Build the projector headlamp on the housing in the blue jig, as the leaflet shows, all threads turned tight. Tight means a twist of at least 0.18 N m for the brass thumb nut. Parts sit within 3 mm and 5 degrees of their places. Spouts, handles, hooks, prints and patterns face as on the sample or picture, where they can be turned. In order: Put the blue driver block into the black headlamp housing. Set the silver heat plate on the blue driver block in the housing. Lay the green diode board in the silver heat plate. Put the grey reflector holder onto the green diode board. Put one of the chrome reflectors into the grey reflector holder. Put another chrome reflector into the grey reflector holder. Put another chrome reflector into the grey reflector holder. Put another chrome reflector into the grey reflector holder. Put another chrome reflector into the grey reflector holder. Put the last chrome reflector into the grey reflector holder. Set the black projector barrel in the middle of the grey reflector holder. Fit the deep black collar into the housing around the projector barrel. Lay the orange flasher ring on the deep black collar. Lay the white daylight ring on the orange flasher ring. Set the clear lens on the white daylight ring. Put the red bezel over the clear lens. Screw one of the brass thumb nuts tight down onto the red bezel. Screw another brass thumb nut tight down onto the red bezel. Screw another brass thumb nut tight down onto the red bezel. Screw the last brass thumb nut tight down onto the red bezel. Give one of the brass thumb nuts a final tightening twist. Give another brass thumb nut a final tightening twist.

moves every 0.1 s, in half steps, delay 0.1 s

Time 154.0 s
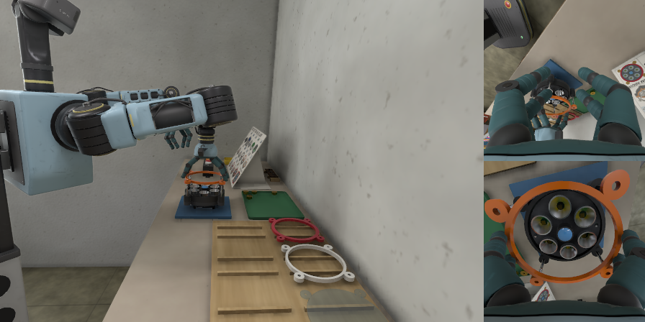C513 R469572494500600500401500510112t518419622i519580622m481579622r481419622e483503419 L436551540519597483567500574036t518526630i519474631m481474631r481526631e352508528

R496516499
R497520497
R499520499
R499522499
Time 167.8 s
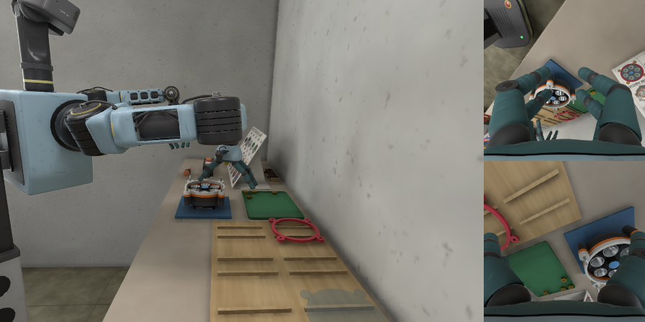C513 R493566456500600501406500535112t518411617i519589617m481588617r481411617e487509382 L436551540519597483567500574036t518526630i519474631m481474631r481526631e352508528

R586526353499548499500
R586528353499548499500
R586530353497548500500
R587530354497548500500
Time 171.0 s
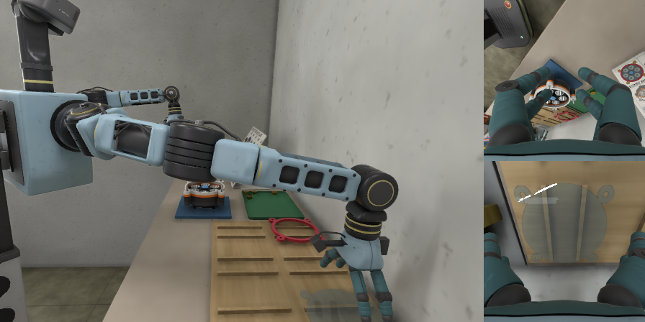C513 R555587359500600500492500600112t518411617i519589617m481588617r481411617e478520360 L436551540519597483567500574036t518526630i519474631m481474631r481526631e352508528

R494536500
R496552499
R496556499
R496550499
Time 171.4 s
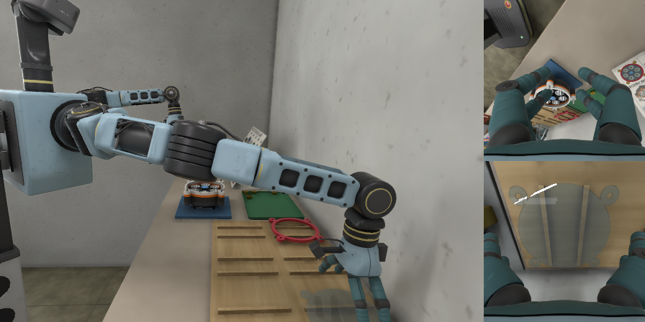C513 R555593359500600500492500600112t518411617i519589617m481588617r481411617e480521362 L436551540519597483567500574036t518526630i519474631m481474631r481526631e352508528

R494542500t500506503i500493504m500493504r500507504
R494528500t500512507i500487508m500487508r500513508
Rt500512507i500487508m500487508r500513508
Rt500500501i500499501m500499501r500501501
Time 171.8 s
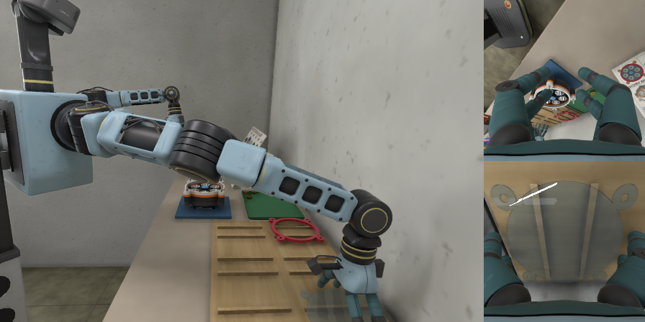C513 R554600359500600500492500600112t518418621i519582621m481582621r481418621e481521365 L436551540519597483567500574036t518526630i519474631m481474631r481526631e351508528

Rt500501501i500496502m500495503r500505503
Rt500505503i500490505m500489506r500511506
R497496500t500509504i500486507m500485507r500515507
R497482500t500508504
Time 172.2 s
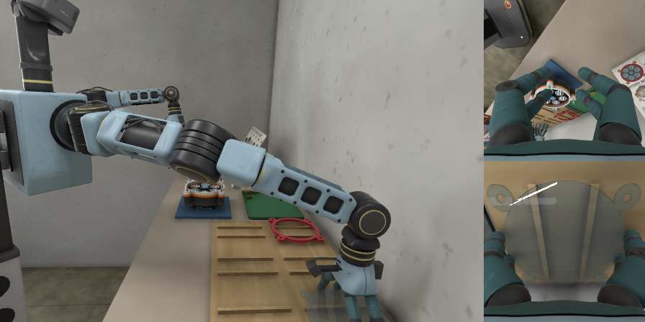C513 R554600359500600500492500600112t518418621i519582622m481582622r481418621e481522365 L435551540519597483567500574036t518526630i519474631m481474631r481526631e352508528

R497462500i500488506r500514507
R493430504
R484404518500496500500
R462402550500484500500e460502439
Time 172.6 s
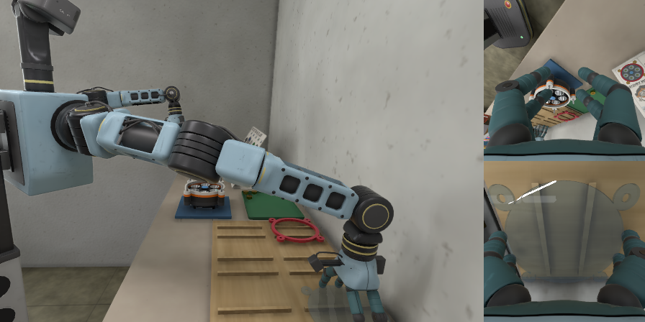C513 R555594359500600500492500600112t519419622i519580622m481580622r481419622e478521360 L436551540519597483567500574036t518526630i519474631m481474631r481526631e352508528

R441416585500472500500e456506437
R425436612499462499500
R415452627499456499500
R412460636500454500500
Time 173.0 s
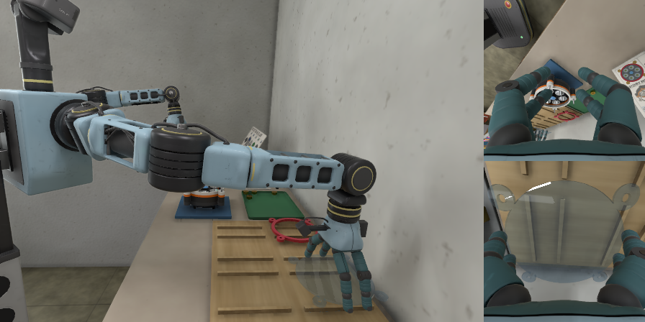C513 R546582372500600500477500597112t519419622i519580622m481580622r481419622e471522350 L435551540519597483567500574036t518526630i519474631m481474631r481526631e352508528

R407466640501452501500
R406470641501452501500
R406472641501452501500e510502513
R406474641501452501500
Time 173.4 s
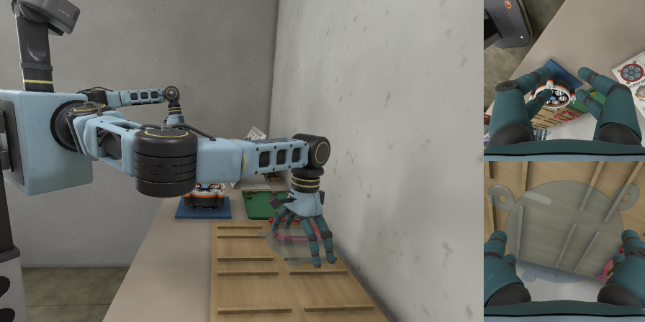C513 R532577394501600499453501588112t519419622i519580622m481580622r481419622e470522349 L436551540519597483567500574036t518526630i519474631m481474631r481526631e352508528

R406472641501452501500
R405472643500452503500
R405474643501452504500
R405474643501452504500
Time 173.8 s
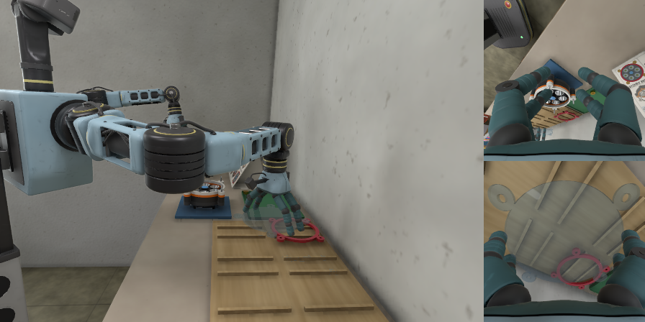C513 R520573414502600499435502576112t519419622i519580622m481580622r481419622e473521353 L436551540519597483567500574036t518526630i519474631m481474631r481526631e352508528

R405474643503452503500
R405474643501452501500
R405476643501452501500
R405478643501452501500
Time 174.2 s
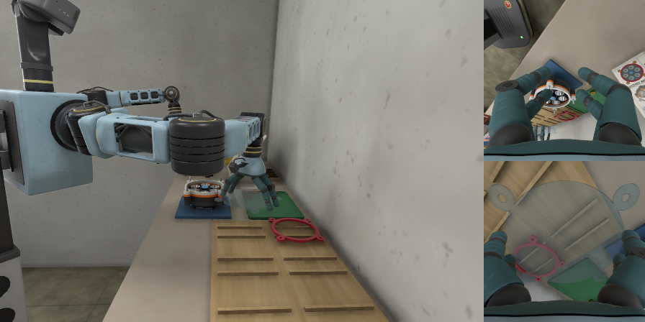C513 R506569436501600500417501556112t519419622i519580622m481580622r481419622e481517364 L436551540519597483567500574036t518526630i519474631m481474631r481526631e352508528

R405484643501450501500e538464625
R405490643501450501500
R405494643501450501500
R403496644501452501500
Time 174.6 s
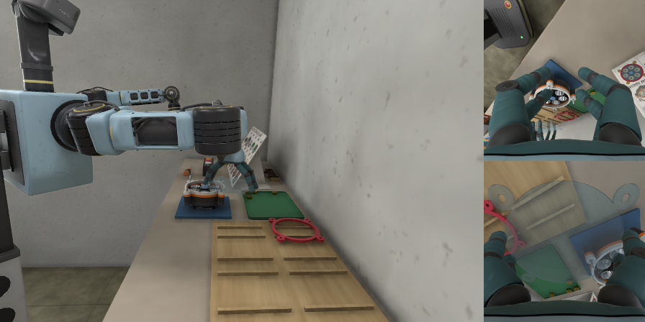C513 R490566461501600500405501530112t519419622i519580622m481580622r481419622e488511387 L436551540519597483567500574036t518526630i519474631m481474631r481526631e352508528

R403500641501452501500
R406506639501454501500
R413516626501458501500e477494637
R434530595501468501500
